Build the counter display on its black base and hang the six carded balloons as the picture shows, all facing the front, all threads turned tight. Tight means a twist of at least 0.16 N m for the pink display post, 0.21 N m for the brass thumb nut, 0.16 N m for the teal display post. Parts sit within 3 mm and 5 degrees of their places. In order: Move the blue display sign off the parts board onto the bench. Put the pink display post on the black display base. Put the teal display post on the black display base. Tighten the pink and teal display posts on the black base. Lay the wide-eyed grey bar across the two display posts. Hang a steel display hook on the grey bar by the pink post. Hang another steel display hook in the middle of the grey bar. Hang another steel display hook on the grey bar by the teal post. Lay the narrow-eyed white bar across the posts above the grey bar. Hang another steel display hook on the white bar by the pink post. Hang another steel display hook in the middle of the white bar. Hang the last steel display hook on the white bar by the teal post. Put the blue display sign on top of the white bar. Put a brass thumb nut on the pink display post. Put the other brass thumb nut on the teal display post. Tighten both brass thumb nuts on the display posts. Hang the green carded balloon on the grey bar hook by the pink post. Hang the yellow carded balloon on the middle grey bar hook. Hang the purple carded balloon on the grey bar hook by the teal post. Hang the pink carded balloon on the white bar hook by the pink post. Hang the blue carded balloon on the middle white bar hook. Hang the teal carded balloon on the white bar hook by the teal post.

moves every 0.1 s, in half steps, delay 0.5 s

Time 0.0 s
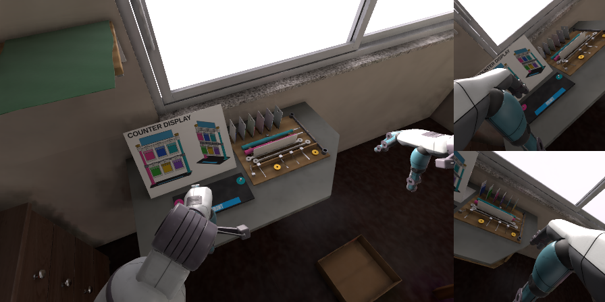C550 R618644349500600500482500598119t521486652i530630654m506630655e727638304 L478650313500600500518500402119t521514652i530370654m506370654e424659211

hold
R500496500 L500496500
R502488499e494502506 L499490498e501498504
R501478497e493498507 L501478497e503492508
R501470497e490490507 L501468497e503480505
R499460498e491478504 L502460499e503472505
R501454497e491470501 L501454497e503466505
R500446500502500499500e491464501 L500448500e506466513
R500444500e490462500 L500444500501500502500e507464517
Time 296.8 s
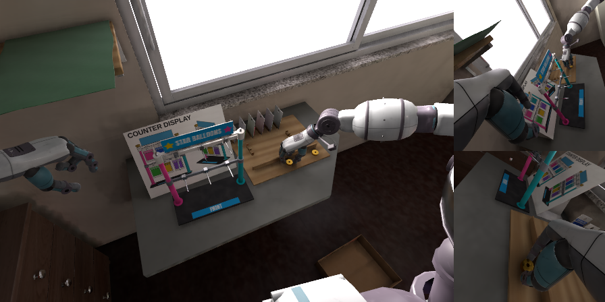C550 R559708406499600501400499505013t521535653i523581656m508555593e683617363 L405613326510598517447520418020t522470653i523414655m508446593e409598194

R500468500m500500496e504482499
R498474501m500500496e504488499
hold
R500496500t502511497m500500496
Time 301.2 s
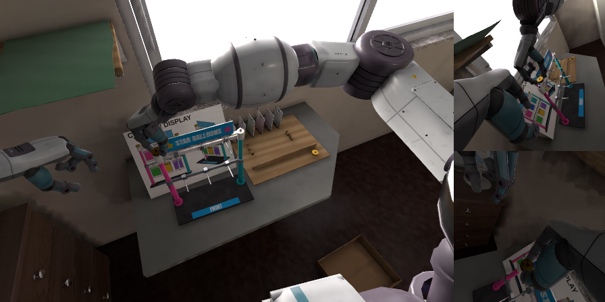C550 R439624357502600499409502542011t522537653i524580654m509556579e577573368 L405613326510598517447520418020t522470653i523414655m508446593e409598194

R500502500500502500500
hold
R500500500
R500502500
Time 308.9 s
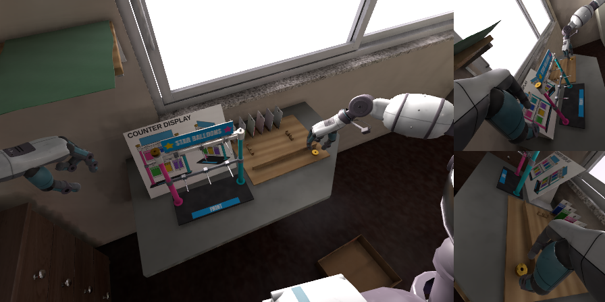C550 R591701419499600501400499506023t522528654i523588655m509554592e702624348 L405613326510598517447520418020t522470653i523414655m508446593e409598194

R496530498
R498522501
R500518500502500499500
R500516500
R499512498
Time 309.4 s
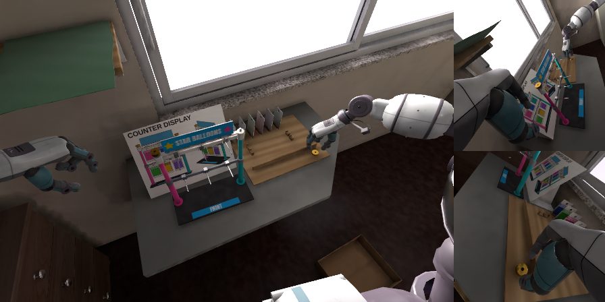C550 R590704419499600501400499506023t522528654i523588655m509554592e701625348 L405613326510598517447520418020t522470653i523414655m508446593e409598194

hold
hold
Rt500503500i500499500
Rt500506500i500495500
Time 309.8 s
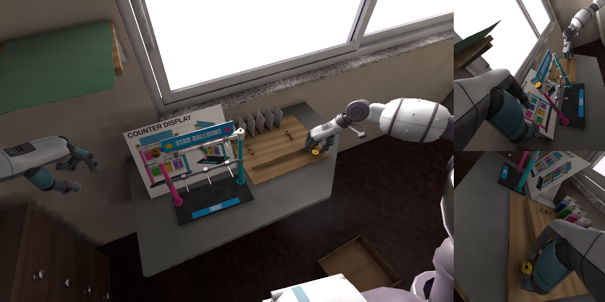C550 R590708419500600501400500506023t522528654i523588655m509554592e700627348 L405613326510598517447520418020t522470653i523414655m508446593e409598194

hold
Rt499505500i500495500
Rt499505500i500495500
Rt500505500i501495500
Rt500501500i500499500
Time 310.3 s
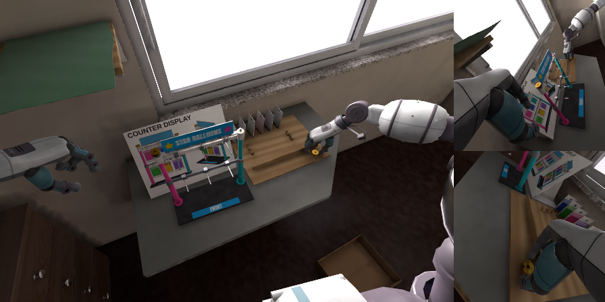C550 R590709419500600501400500506022t522529654i523588655m509554592e700627348 L405613326510598517447520418020t522470653i523414655m508446593e409598194

Rt501505499i501496499m500500499
Rt501509497i501491497m500500496
Rt501512497i501488497
R500498500t501511497m500500496
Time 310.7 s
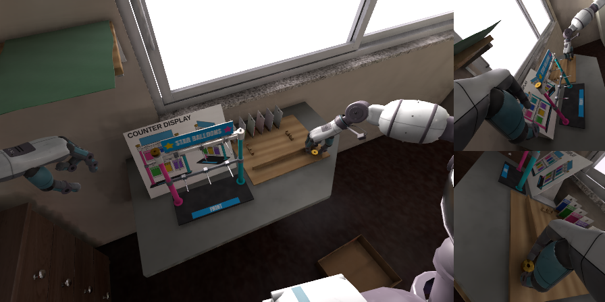C550 R590708419500600501400500506013t521535654i523583655m509554592e700627348 L405613326510598517447520418020t522470653i523414655m508446593e409598194

R500488500t501512497i502489497m500500496
R500476500m500500496
R501468502m500500496e504482502
R500470500
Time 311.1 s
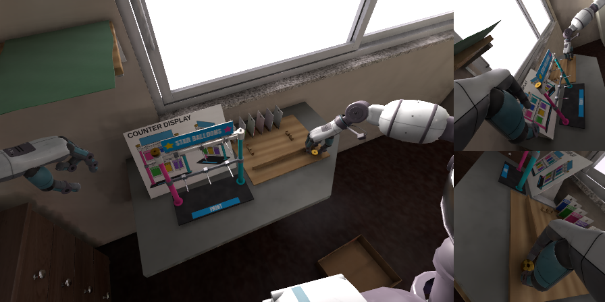C550 R590709419500600501400500506011t522536653i523581654m509554589e700627348 L405613326510598517447520418020t522470653i523414655m508446593e409598194

R500480500m500500496
hold
Rm500500497
Rm500501498
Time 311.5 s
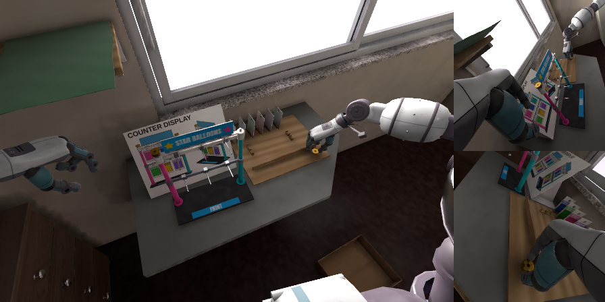C550 R590705419500600502400500506011t522537653i523581654m509554585e701626348 L405613326510598517447520418020t522470653i523414655m508446593e409598194

R497498499
R484484494 L502500503498492501500
R468468485500502500500 L504502507498484501500
R448446477500504500500 L511504512497472502500
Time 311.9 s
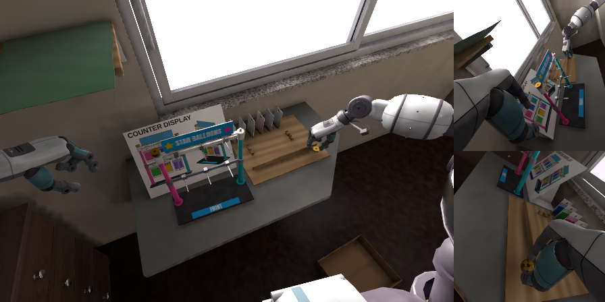C550 R590702419500600502400500506011t522537653i523581654m509554580e701624348 L405613326510598517447520418020t522470653i523414655m508446593e409598194

R436432473500504500500e483472521 L515506514497464502500
R428424472500504500500e479466526 L520508518497460502500
R427424470498506501500 L521508520497460502500
R427422470498506501500 L525510522497460502500
R426420473500506500500 L528510524497460502500
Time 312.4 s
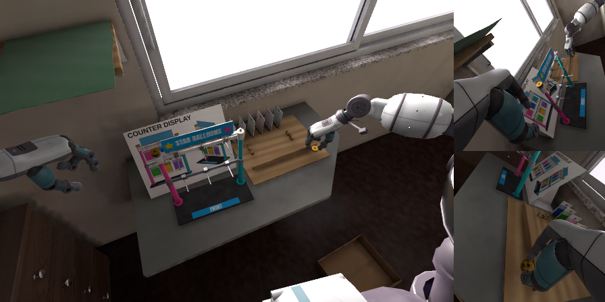C550 R586698417500600501400500507011t522537653i523581654m509555580e700623350 L406613327508598517453519414020t522470653i523414655m508446593e409597192

R429420473500506500500 L531512525496460501500
R429420473500506500500e462464530 L531512525497460499500
R429422473498506501500e461458531 L531512528497460499500
R426422473498508501500e456458532 L532512526496460501500
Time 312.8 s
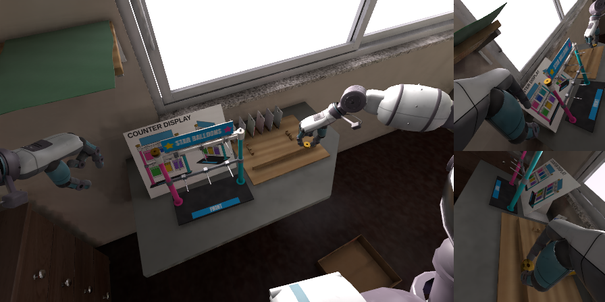C550 R572683411500600501401500511011t522537653i523581654m509555580e695617355 L409615331502599515478515404020t522470653i523414655m508446593e410595190

R427422474500508500500 L533512528496460501500
R426420475500508500500 L532510529496460501500
R426424473500506500500 L533514531496460501500
R426424473501508502500 L533514531496460501500
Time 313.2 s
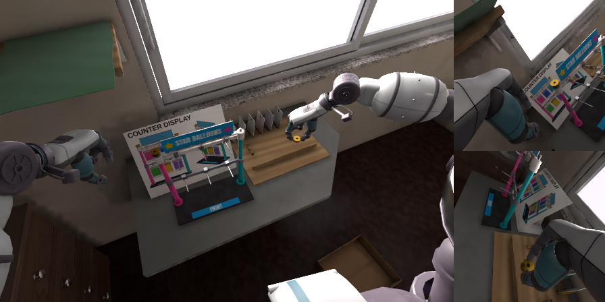C550 R557666405500600501401500515011t522537653i523581654m509555580e688609362 L415617336499599512506512401020t522470653i523414655m508446593e409593194

R426424473501508502500e439454527 L531514532496460498500
R423426472500508500500e436452526 L531512532496460498500
R419430470500508500500e426450526 L530510533494460499500
R418436468500510500500e422456524 L528512534494460499500
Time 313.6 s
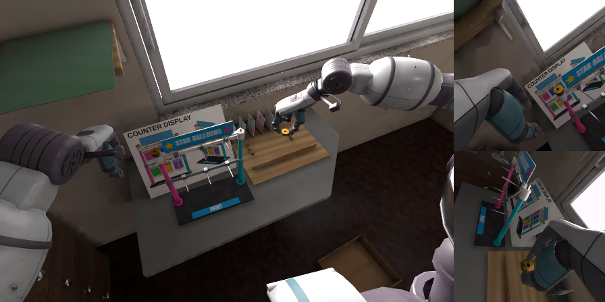C550 R544652400500600500402500520011t522537653i523581654m509555580e680604367 L421619341497600509531509405020t522470653i523414655m508446593e406593201

R414442466501510502500e420456520 L526510535496460498500
R413454464501508502500e417458517 L525508534496460498500
R426474465500506500500 L522508533494460499500
R444490475500506500500 L518506534495462496500
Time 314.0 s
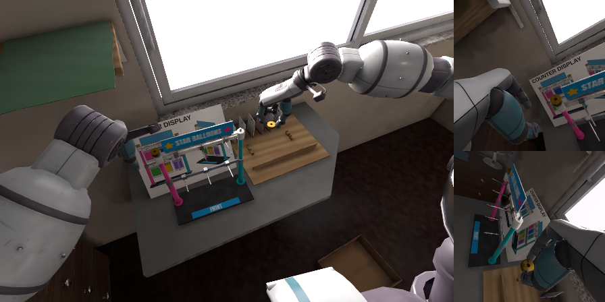C550 R529637394500600501403500525011t522537653i523581654m509555579e667595372 L428622347497600506556506418020t522470653i523414655m508446593e402596217

R468504485 L516508530496470498500e507506582
R486502493 L511502524497478499500e507502560
R497500495 L508500512497486499500e504498534
L505500504e503502519
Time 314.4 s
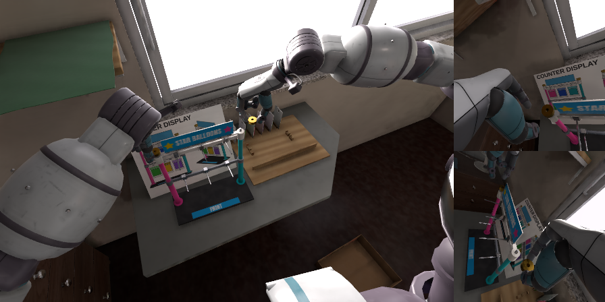C550 R509625386501600501405501532011t522537653i523581654m509555579e647584377 L434624355498600502580503440020t522470653i523414655m508446593e400600243

R499498498 L500500500498498501500e501500509
L500502500
hold
L501500502500500500500
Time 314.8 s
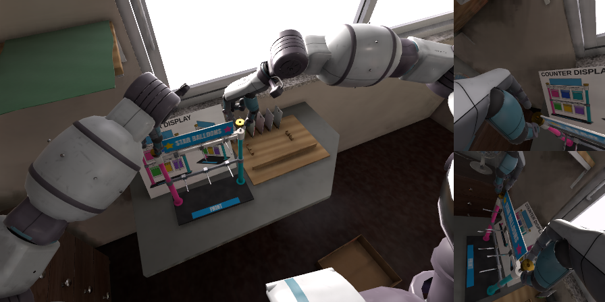C550 R503625384501600500406501534011t522537653i523581654m509555580e643584378 L436625360500600500590500457020t522470653i523414655m508446593e401601255

hold
hold
R502504499498500501500
R502510499
